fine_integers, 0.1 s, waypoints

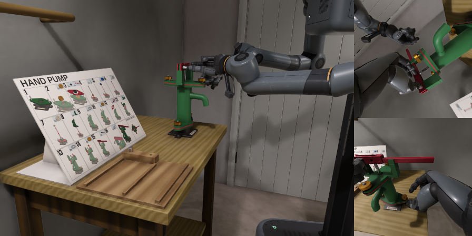R 488 -101 171, 24 59 -77, 93 -38 0, 10, tips 17 28 123, 25 65 125, 6 44 75, -13 40 67. L 545 47 255, 98 -22 0, 22 98 0, 22, tips 17 -27 124, 25 -66 124, 6 -66 124, -13 -41 66. Base. Camera 472 1016 326, 13 -96 -26, -99 -14 1
48772,-10064,17146,-21947,-14700,-7896,1001,1671,2778,12349,2511,6467,12490,560,4390,7474,-1310,4026,6687,54462,4725,25533,1720,15617,-1720,2240,1691,-2712,12359,2524,-6593,12450,560,-6611,12413,-1314,-4059,6646,0,0,0

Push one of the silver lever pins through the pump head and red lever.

48719,-10060,17164,-22006,-14712,-7844,1085,1652,2706,12349,2482,6465,12491,560,4335,7441,-1327,4024,6698,54999,4646,25525,1658,15627,-1651,2247,1701,-2673,12366,2564,-6566,12450,560,-6618,12410,-1333,-4057,6657,45,0,-5
